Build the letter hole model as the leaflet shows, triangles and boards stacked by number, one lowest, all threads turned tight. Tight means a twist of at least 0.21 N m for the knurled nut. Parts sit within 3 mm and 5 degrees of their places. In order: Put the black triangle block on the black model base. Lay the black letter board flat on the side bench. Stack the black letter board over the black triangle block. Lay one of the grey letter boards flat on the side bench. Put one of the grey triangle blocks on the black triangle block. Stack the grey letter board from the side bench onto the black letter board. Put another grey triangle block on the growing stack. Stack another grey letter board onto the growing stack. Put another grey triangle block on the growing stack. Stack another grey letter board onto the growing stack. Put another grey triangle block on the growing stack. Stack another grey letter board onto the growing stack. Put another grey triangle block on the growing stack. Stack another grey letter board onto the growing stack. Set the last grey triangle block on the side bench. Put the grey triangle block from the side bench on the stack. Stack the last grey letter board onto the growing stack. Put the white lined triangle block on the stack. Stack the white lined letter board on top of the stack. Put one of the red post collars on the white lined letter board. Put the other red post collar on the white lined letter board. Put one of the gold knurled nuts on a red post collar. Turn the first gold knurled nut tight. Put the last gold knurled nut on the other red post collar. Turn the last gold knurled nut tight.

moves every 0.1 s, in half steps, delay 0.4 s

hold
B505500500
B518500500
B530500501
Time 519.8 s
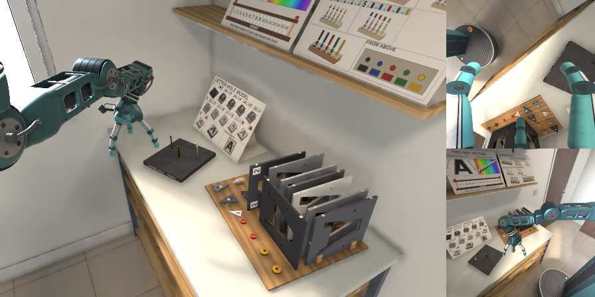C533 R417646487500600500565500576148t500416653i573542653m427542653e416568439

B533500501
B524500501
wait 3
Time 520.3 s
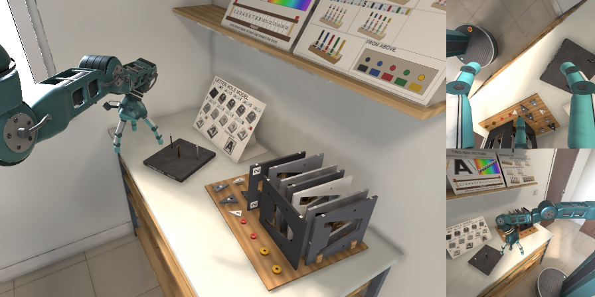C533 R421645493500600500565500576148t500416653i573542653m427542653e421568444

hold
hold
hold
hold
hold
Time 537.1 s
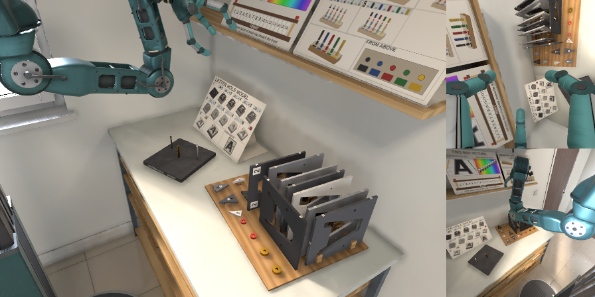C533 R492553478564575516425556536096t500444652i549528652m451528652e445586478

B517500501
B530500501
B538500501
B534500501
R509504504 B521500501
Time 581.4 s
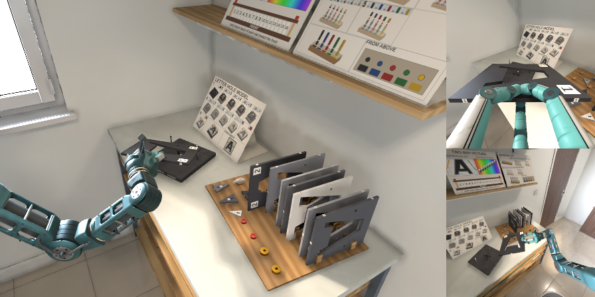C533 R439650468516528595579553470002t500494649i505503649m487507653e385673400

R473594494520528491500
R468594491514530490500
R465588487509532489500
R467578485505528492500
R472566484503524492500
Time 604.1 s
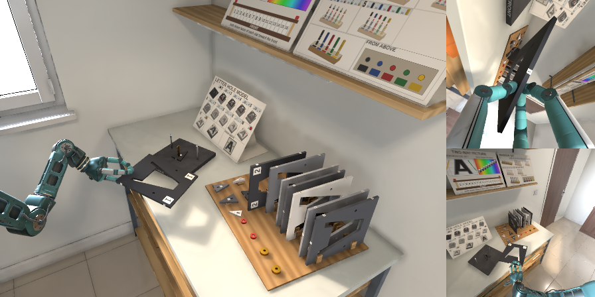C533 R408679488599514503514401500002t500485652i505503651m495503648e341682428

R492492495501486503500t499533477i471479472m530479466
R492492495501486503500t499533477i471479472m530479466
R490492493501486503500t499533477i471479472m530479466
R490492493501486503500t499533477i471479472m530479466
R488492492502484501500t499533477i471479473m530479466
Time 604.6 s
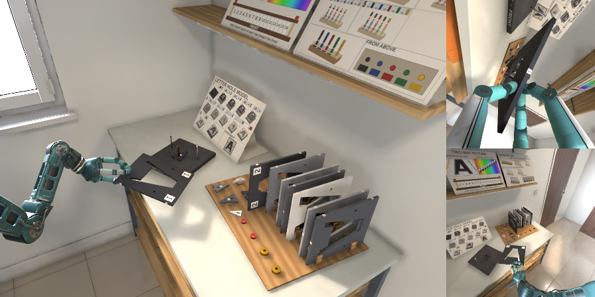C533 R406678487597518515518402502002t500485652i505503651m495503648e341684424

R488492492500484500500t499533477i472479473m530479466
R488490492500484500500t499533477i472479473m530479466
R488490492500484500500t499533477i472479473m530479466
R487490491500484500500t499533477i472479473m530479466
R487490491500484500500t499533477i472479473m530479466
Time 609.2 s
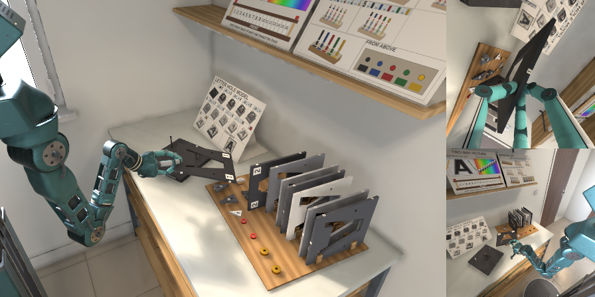C533 R459670495586520547519402508002t500485652i505503652m495503648e391690429

Rt499533477i476480478m530477462
Rt499533477i476480478m530477462
Rt499533477i477480478m530477462
R504500502t499533477i477480479m530477462
Rt499533477i477480479m530477462
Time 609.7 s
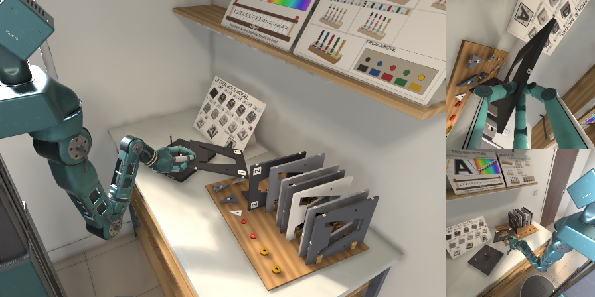C533 R466670499586520547518402508002t500485652i505503652m495503648e399690433

Rt499533477i477480479m530477462
Rt499533477i477480479m530477462
Rt499533477i477480479m530477462
Rt499533477i477480479m530477461
R497500507501494498500t499533477i477480479m530477461
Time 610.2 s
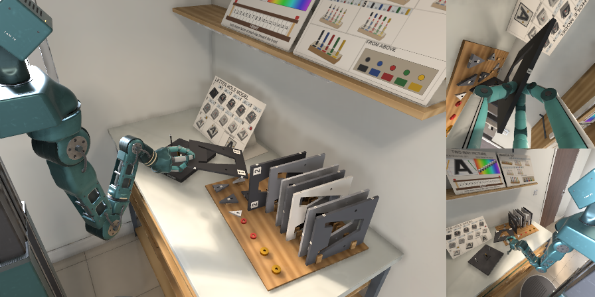C533 R466670498586520547518402508002t500485652i505503652m495503648e399690433

R490500524501482498500t499533477i477480479m530477461
R482500536502474496500t499533477i477480479m530477461
R479500539502470496500t499533477i478480479m530476461
R477500538502470496500t499533477i478480479m530476461
R477500538502470494500t499533477i478480480m530476461
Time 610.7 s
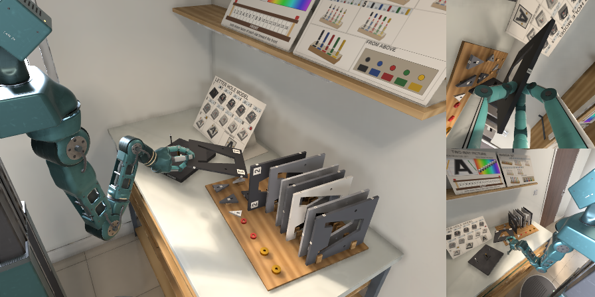C533 R465670501583519552517402508002t500485652i505503652m495503648e399690433

R476502535502470494500t499533477i478480480m530476461
R472502534504470495500t499533477i478480480m530476461
R471502533504470495500t499533477i478480480m530476461
R471502533504470495500t499533477i478480480m530476461
R471504533504470495500t499533477i478480480m530476461
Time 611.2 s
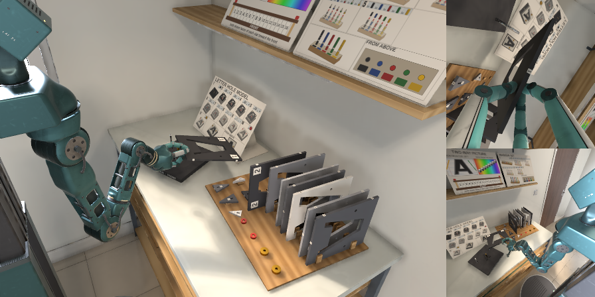C533 R459670511568516571512401511002t500485652i505503652m495503648e398690432

R470506530506470496500t499533477i478480480m530476461
R467504527509472495500t499533477i478480480m530476461
R467504527509472495500t499533477i479480480m530476461
R466514529509472495500t499533477i479480481m530476461
R467530527509474493500t499533477i479480481m530476461
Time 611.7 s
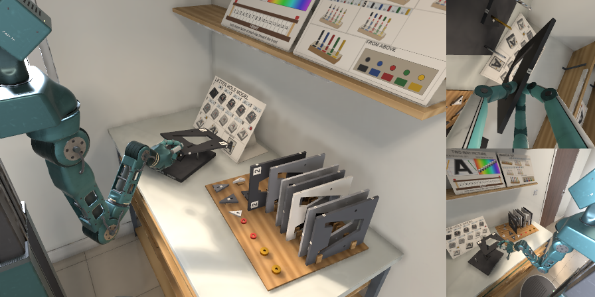C533 R450671520546511588505401510002t500485652i505503652m495503648e398690430

R472538519509480495500t499533477i479480481m530476461
R485536509t499533477i479480481m530476461
R497528501503496499500t499533477i479480481m530476461
Rt499533477i479480481m530476461
Rt499533477i479479481m530476461
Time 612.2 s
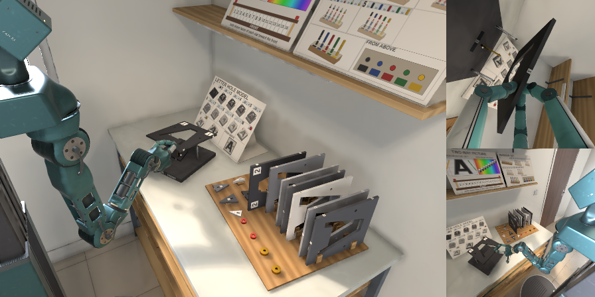C533 R441675528524503597499400503002t500485652i505503652m495503648e396690426

R500498500t499533477i479479481m530476461
Rt499533477i479479481m530476461
Rt499533477i479479481m530476461
Rt499533477i479479481m530476461
R500498500t499533477i479479481m530476461
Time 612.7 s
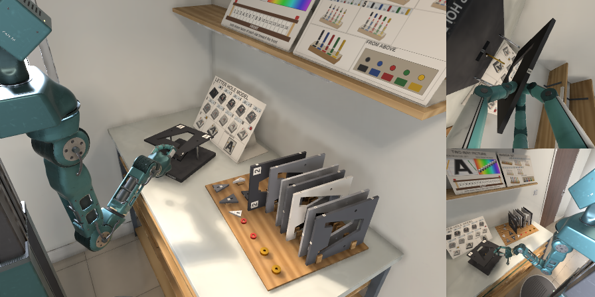C533 R440680528520501598499400501002t500485652i505503652m495503648e394691423

Rt499533477i479479481m530476461
Rt499533477i479479481m530476461
Rt499533477i479479481m530476461
Rt499533477i479479481m530476461
Rt499533477i479479481m530476461
R500506500503496497500t499533477i479479481m530476461
R500514500506492496500t499533477i479479481m530476461
R501512498505494498500t499533477i479479480m530476461
Rt499533477i479479480m530476461
Rt499533477i479479480m530476461
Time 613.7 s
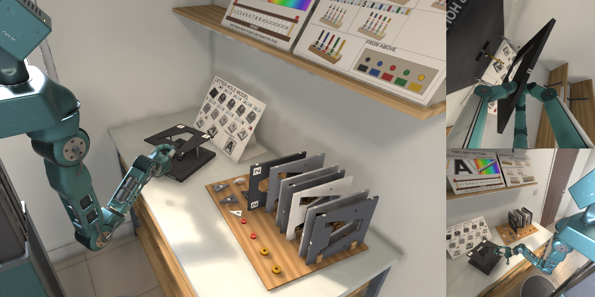C533 R439680529519500598498400501002t500485652i505503652m495503648e394691423

Rt499533477i479479481m530476461
Rt499533477i479479480m530476461
R500502500501500498500t499533477i479479480m530476461
R500508500t499533477i479479480m530476461
R498512499t499533477i479479480m530476461
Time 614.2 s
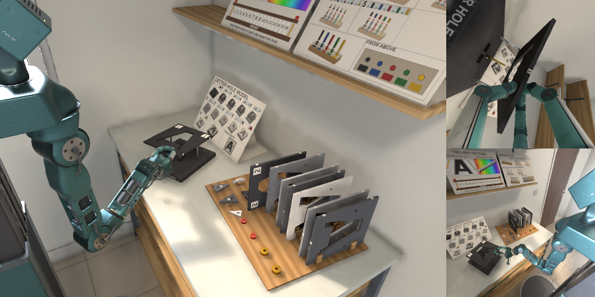C533 R439682529517498599497400499002t500485652i505503652m495503648e393691422

R498512499t499533477i479479480m530476461
R500512500t499533477i479479480m530476461
R500514500t499533477i479479480m530476461
R501514498t499533477i479479480m530476461
R501512498t499533477i479479480m530476461
R500508500t499533477i479479480m530476461
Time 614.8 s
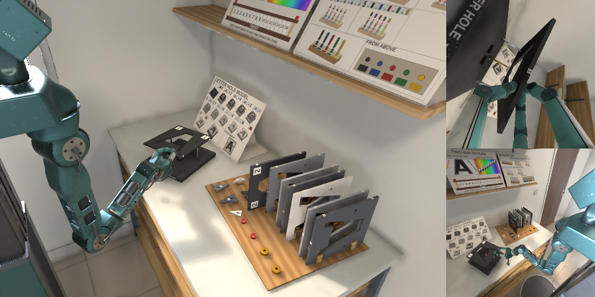C533 R439684529517498599496400499002t500485652i505503652m495503648e393691422

Rt499533477i479479480m530476461
Rt499533477i479479480m530476461
Rt499533477i479479480m530476461
R500500500t499533477i479479480m529476461
R500510500t499533477i479479480m529476461
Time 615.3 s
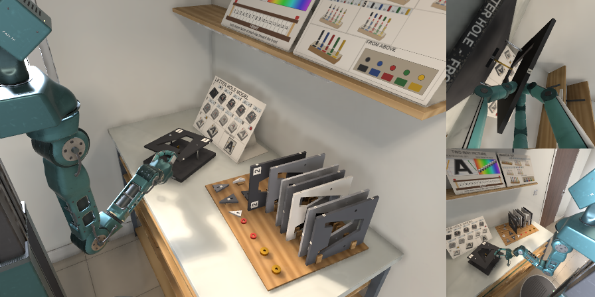C533 R439687528517498599497400499002t500485652i505503652m495503648e392691421

R500522500t499533477i479479480m529476461
R499528497t499533477i479479480m529476461
R499530497t499533478i479479481m529476462
R500530500t499533478i479479481m529476462
R500528500t499533477i479479480m529476461
R498518499t499533477i479479480m529476461
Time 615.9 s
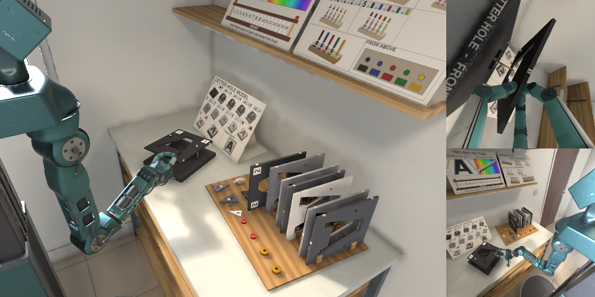C533 R439690529517498599496400499002t500485652i505503652m495503647e391691420

Rt499533478i479479481m529476462
Rt499533478i479479481m529476462
Rt499533477i479479480m529476461
Rt499517491i491489492m520483479
Rt500498502i509505500m488507503
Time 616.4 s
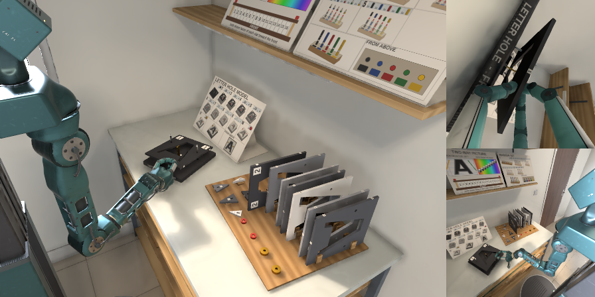C533 R439697528517498599497400499002t500485652i505503652m495503647e390691419

Rt500498502m489506501
Rt500498502i509505499
Rt500501501i509505499m490506502
R502500501t500503499i506503500m497502502
Rt500504497i500500501m501500501
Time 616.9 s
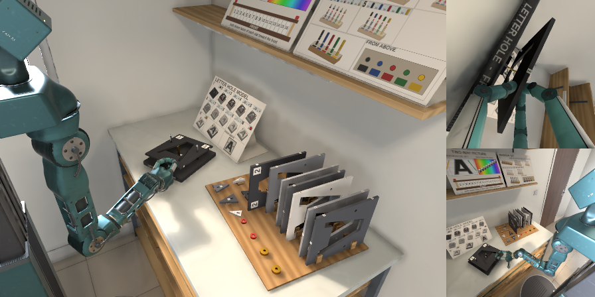C533 R439697528517498599496400499004t500484652i507504652m494503648e390691419

Rt500505495i497498501
Rt500505494i496498501m503498500
Rt500503495i496498500
Rt500501498i495497500
Rt500499503i494496500
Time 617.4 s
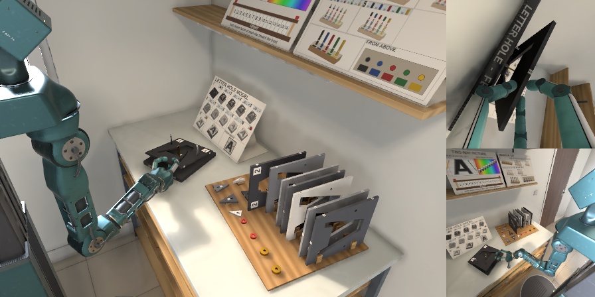C533 R439697528517498599497400499022t500484653i518510651m482510650e390691419

Rt500498506i493496499
R500502500498498499500t500502505
R499504502488498502500t500501504i497498497
R501506503477500503500t500503501i501501497
R501508503472500505500
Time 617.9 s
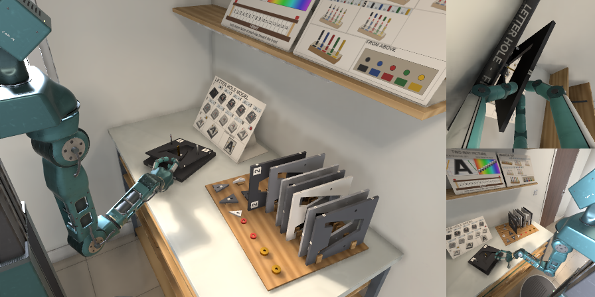C533 R439697528517498599497400499015t500484651i512507653m485508650e390691419

R501508503471500507500
R500506504470500504500t500501495i504502503
R500506504470500504500t500494496i506503505
R501506503470500504500t500490496i506504505
R500506500472500505500t500493495i502501502
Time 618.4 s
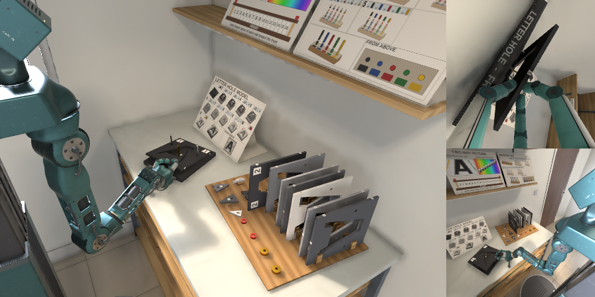C533 R439699529516515598499401515014t500483657i511506650m485508650e394691424

R498508488481502505500t500497497i498499499
R497506477t500503501i497498498
R496504470t500506504i497498498
R493498466
R490488457t500504501
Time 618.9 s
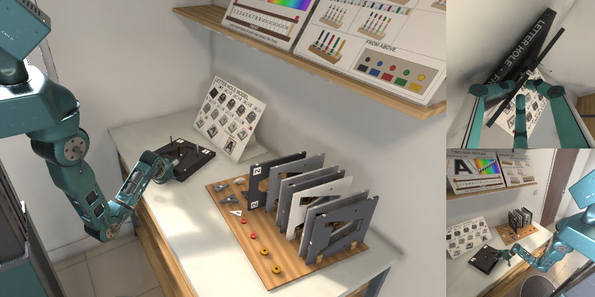C533 R439701529515541590503409541022t500478649i517510655m485508650e400689433

R492480449i500500499m500500501
R494484463t500501500i501501500
R497494486i502501500m501500502
hold
hold
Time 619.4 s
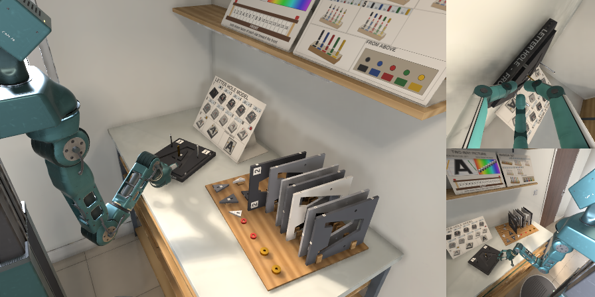C533 R438701520515542589504409542016t500484652i513508653m485508650e397690428

hold
hold
R508494501502502501500t500494500i503502500m496502500
R517488505503508503500t500491500i505503500m494504500
R527482507504514506500
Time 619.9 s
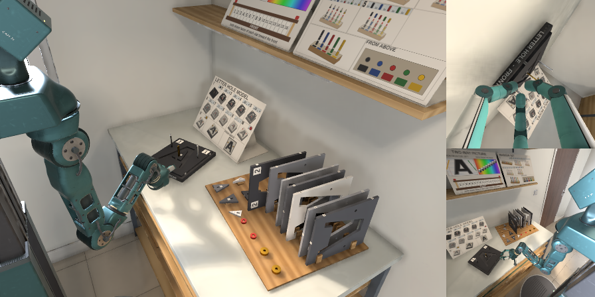C533 R437699516515542589504409542016t500485652i515509653m486508652e395690425

R535480509505516509500
R540480508507518509500t500499500
R540480508505520509500
R541484507504520511500
R543486506503520512500
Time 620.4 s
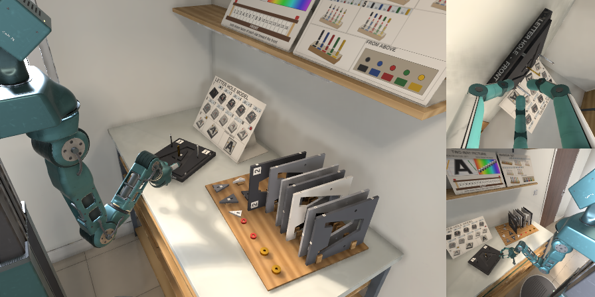C533 R442696517520541589510409539029t500477652i519511653m481511652e397690427

R546488504503522512500
R546488504504522511500
R544490504502520510500
R545490502502520512500
R545490502503520512500
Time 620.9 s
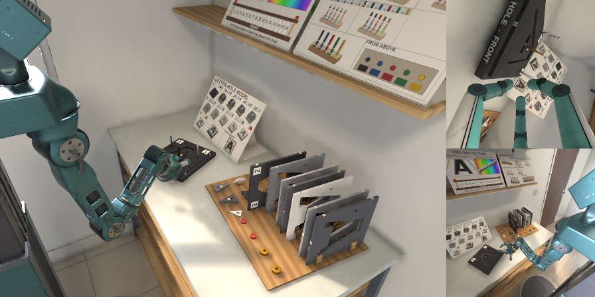C533 R453691519532540586525409532030t500476652i520511653m480512652e402689433

R545488502503522512500
R545488502503522512500
R545490502502520512500
R546490500502520512500
R546488500503520512500
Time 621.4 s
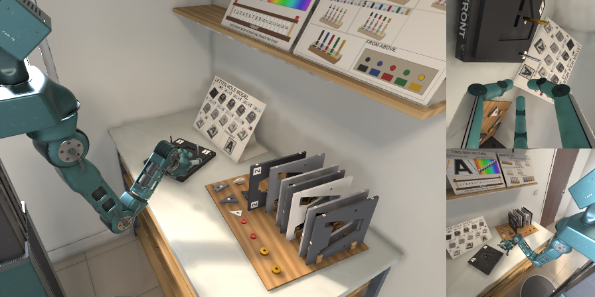C533 R467688520545542579542412522030t500476652i520511653m480512652e410687440

R546488500503520512500
R546486500503520512500
R545486497503520512500
R545486497503520512500
R545486497503520512500
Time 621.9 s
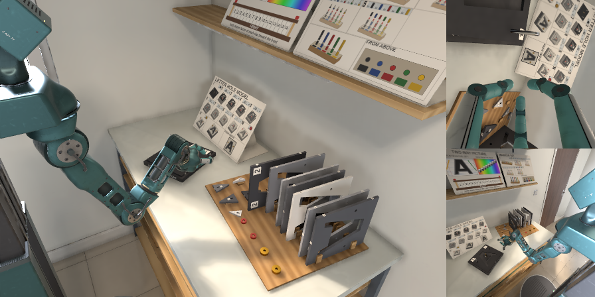C533 R480685520554546570555417511030t500476652i520511653m480512652e418683445

R545486497503520512500
R543486497503520512500
R542486494503520512500
R543486492502520512500
R542484494502520512500
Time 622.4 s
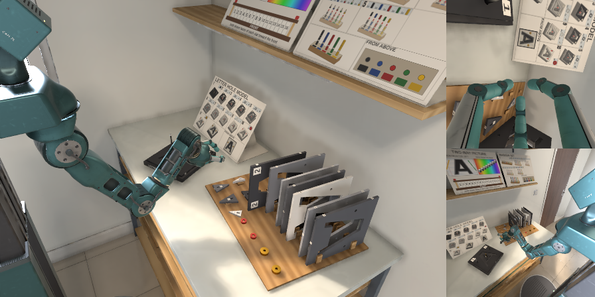C533 R491682519561550562565424499030t500476652i520511653m480512652e425679449

R542484494503520514500
R541484491503520514500
R539482491503520512500
R537482490503520512500
R538482488503520514500
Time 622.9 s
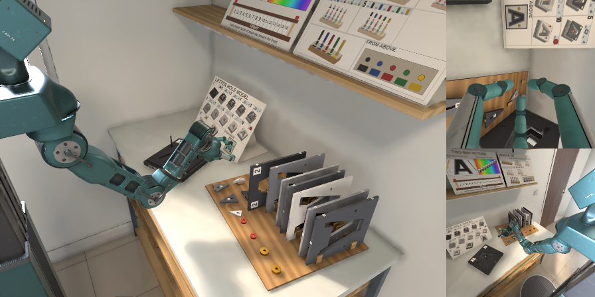C533 R503679517565556551571432484030t500476652i520511653m480512652e434673453

R538482488503518514500
R536482487503518514500
R534482486503520514500
R532482486501518513500
R530480485501518513500
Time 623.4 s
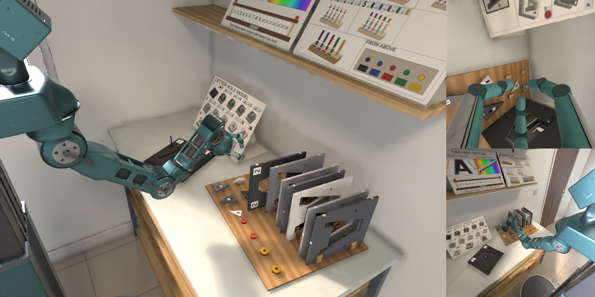C533 R514674514565565539576443467030t500476652i520511653m480512652e444664456

R529480482501518513500
R529480482501518513500
R528480481501518513500
R526478481501518513500
R526478481500518515500
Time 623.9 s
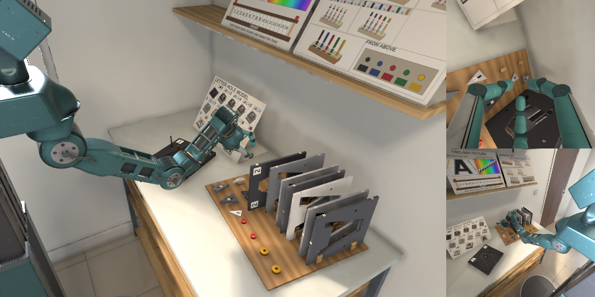C533 R522669510563572530576453455030t500476652i520511653m480512652e451656457

R524478480500518515500
R523476477501518513500
R523476477502518512500
R521476476501518513500
R519476476501518513500
